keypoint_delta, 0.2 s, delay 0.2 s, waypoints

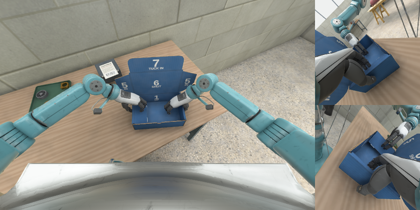R 99 576 298, 4 100 1, -100 4 -9, 60, tips 15 9 124, 21 85 125, 4 84 125. L -104 532 281, 9 100 0, -99 9 -9, 34, tips 15 -23 124, 21 -70 125, 3 -73 126. Base. Head 0 60. Camera 594, 0 87 50, 100 0 0

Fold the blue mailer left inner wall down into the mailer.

R500511500511497498502503498t500500500i501501500m498506501 L519519503468494497460509496t500500500m501502499 B500500500 E499500
